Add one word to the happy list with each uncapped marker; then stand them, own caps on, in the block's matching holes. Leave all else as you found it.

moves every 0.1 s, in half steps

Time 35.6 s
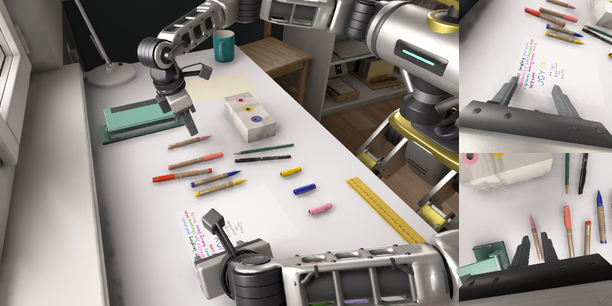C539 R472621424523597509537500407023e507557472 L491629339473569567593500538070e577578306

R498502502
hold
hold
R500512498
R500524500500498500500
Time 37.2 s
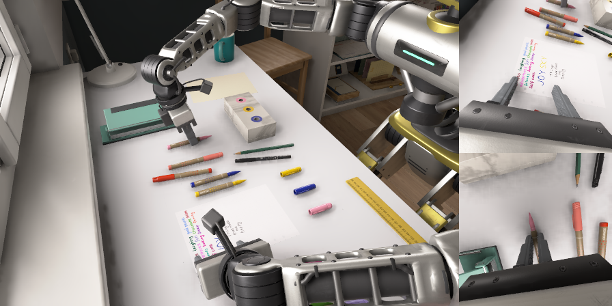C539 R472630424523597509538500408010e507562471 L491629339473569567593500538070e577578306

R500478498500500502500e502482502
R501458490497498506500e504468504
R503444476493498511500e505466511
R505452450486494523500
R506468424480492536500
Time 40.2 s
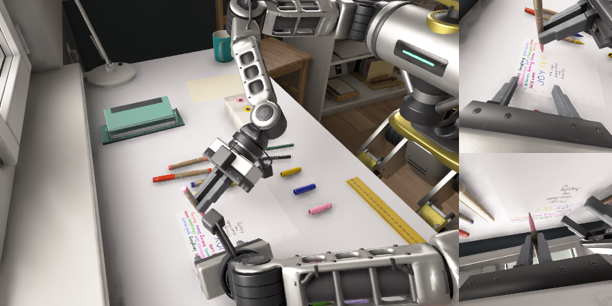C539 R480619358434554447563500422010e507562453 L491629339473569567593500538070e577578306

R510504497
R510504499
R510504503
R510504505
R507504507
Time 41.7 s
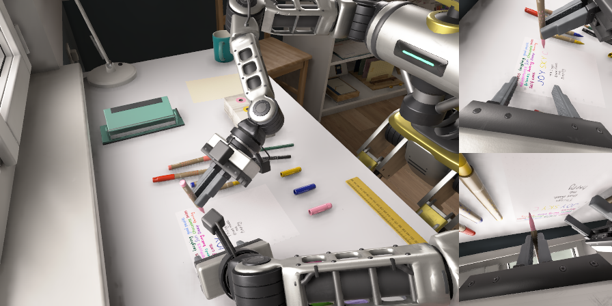C539 R479618361435554447563500422010e506561456 L491629339473569567593500538070e577578306

R506506501
R514504501
R516504500
R516504500
R510500499
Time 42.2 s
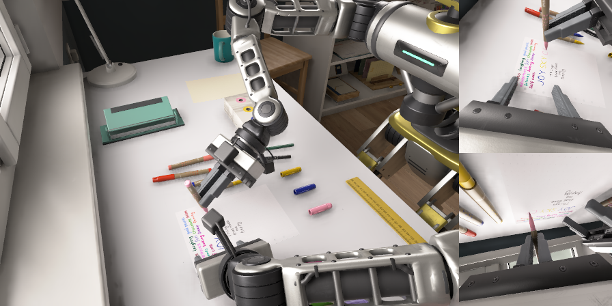C539 R481619361434554447563500422010e506562456 L491629339473569567593500538070e577578306

R502496498
R488494499
R476498499
R480504500
R494508499
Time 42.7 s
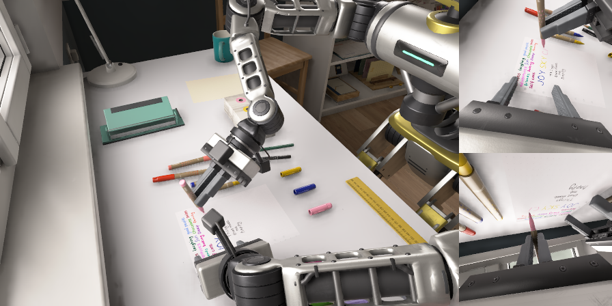C539 R479618361435554447563500422010e506562456 L491629339473569567593500538070e577578306

R504506504
R509504509
R511504511
R511504509
R507500507
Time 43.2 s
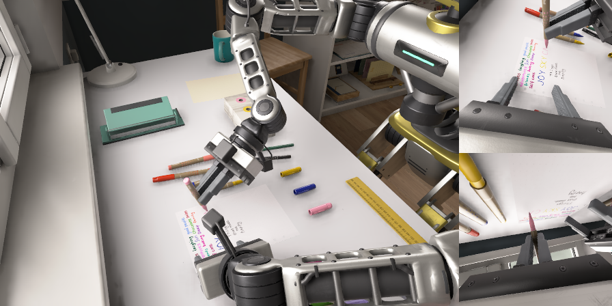C539 R481619363434553447563500422010e506562458 L491629339473569567593500538070e577578306

R504496502
R499494492
R498496482
R499504486
R498510496
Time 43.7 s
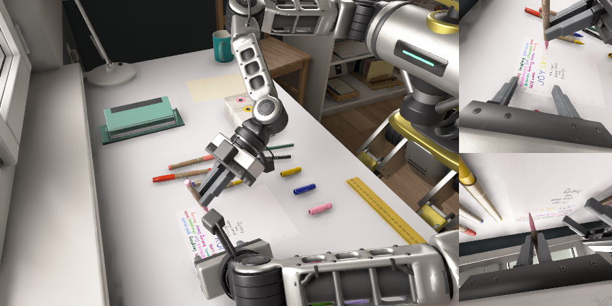C539 R481618361435554447563500422010e506562456 L491629339473569567593500538070e577578306

R495508508
R495502512
R497500510
R498496504
R490494501
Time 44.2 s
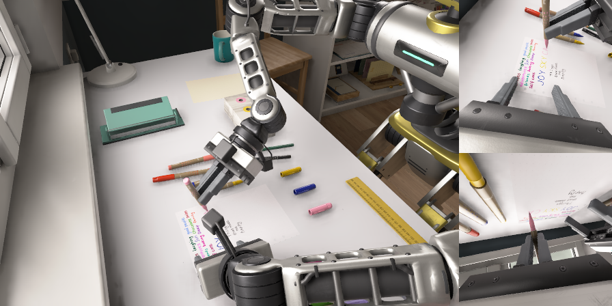C539 R480619363435554447563500422010e506562458 L491629339473569567593500538070e577578306

R482498502
R486504503
R494508501
R498506504
R497504508
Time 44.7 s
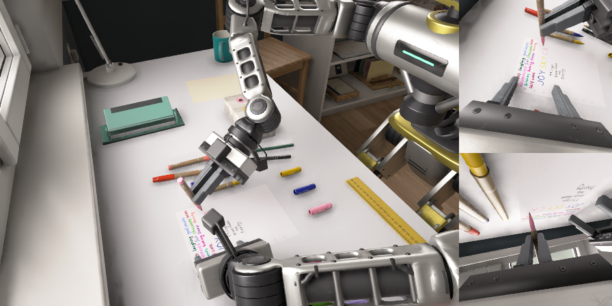C539 R477619363434554447563500422010e506562459 L491629339473569567593500538070e577578306

R497504510
R497504508
R497500506
R498496502
R500494496
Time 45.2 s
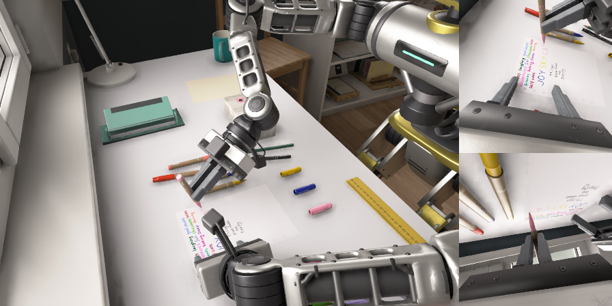C539 R477619365435554447563500422010e506562460 L491629339473569567593500538070e577578306

R503496492
R503504494
R502510498
R506508501
R512504503
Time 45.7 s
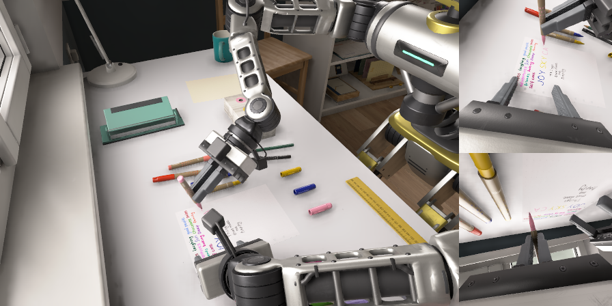C539 R478619364434554447563500422010e506562459 L491629339473569567593500538070e577578306

R514504505
R512502505
R508498503
R504492502
R499484506
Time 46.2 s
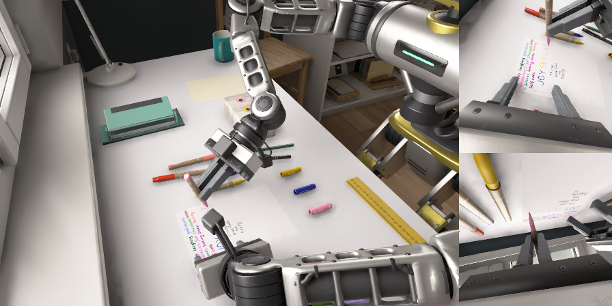C539 R480618365435554447563500422010e506562460 L491629339473569567593500538070e577578306

R499480510
R499486508
hold
hold
hold
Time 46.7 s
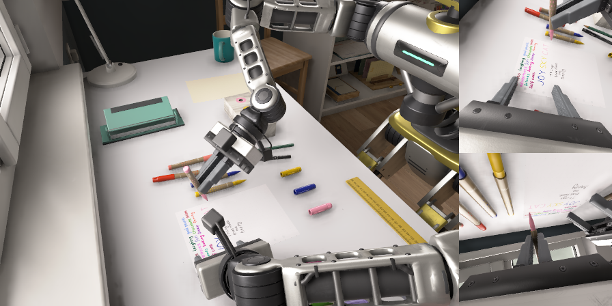C539 R480615367434554447563500422010e506560462 L491629339473569567593500538070e577578306

R500490500 L502500500
R502478500500500496500e504474502 L502490500
R508466503499498486500e505466515 L500470500
R518462504499494474500e507460525 L500454500500502500494
R527466507496488457500 L506452503498504502500
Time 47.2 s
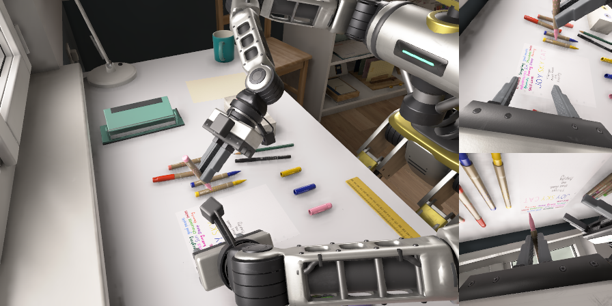C539 R482609367441560446564493423010e507553465 L491623339473570567593500537068e577575305

R540472506494486445500 L515460508494510503490
R544470507492486439500e504500541 L533476515487524507500e509470487
R546470507495484435500e500520536 L552494526479538508494
R547472509495484435500 L567504533473550509500
R550468507493484435500 L575508536470554513494
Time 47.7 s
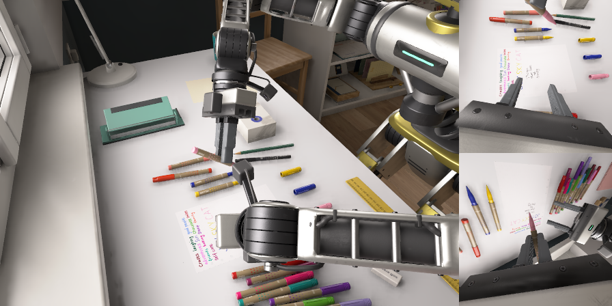C539 R495599369494577436556450434010e508553475 L504618345488580559599511504046e581568302

R550466507493484435500 L575506536470556513500
R549464509493482435500 L575508536468556513494
R545462511495484437500 L573506536468556513500e506472497
R541462510494486443500 L573506534468556513495e506468499
R534470506495488455500 L573506532469556511500e502468502
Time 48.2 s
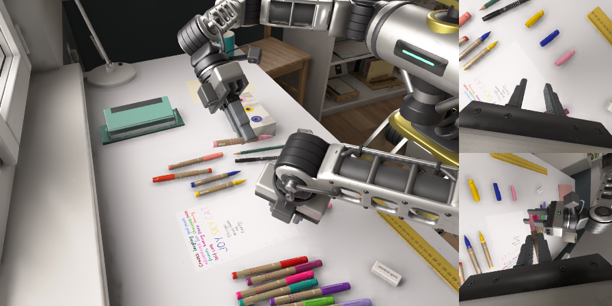C539 R505590372541564435530423444010e507562475 L522620354502593538587517454035e584561299

R522482504497492470500 L571506534471556511494e497472506
R512492501499496486500 L571504534471556511500
L569504533470556513500
L561502531473552511500
R500502500500500500500 L554502526475544509500
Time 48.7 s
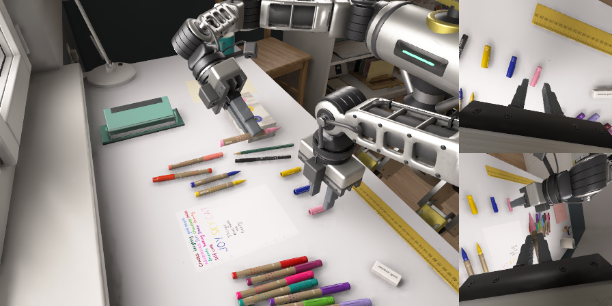C539 R509588372552556436522419446010e507564474 L542621364502600506547505412029e583553302

L536502518483528506500
L519502510492514503500
R498500500 L506502503498506500500
L502500500
hold
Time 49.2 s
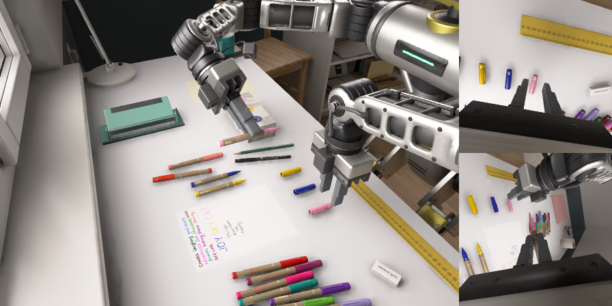C539 R508588372552556436522419446010e507564474 L546621365500600500537500407029e581551304

L500500500500500500500
L500502502
L500512502
L500522502
L500532500e494510503
L500536500
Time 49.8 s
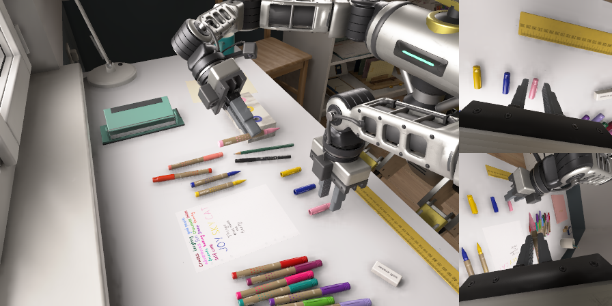C539 R508588372552556436522419446010e507565474 L546627366500600500537500407029e580553304

L500530502
L500522500
L500512500
L500504500500502500471
hold
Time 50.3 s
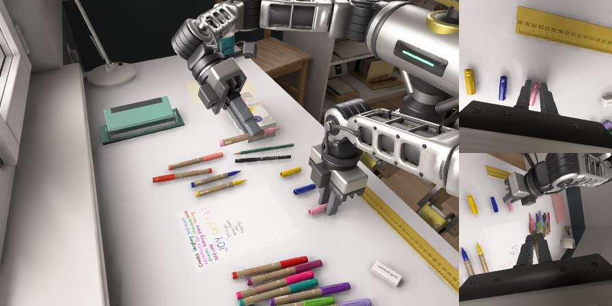C539 R508588372552556436522419446010e507565474 L546631366500600500536500407012e578556305

L500500500500500500500
hold
L500498500
L500488500
L500474502502500500500
L499450508510500503500
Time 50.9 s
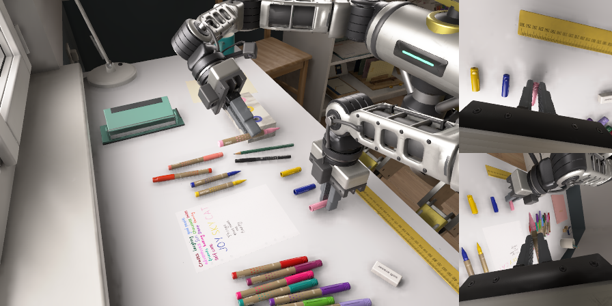C539 R508588372552556436522419446010e507565474 L546627366500600501536502407012e579554304

L498428518519500508500
L495422532535500514500
L493426544550500519500e561504460
R504500500 L493426550558500522500
R508500503 L492424553560500522500
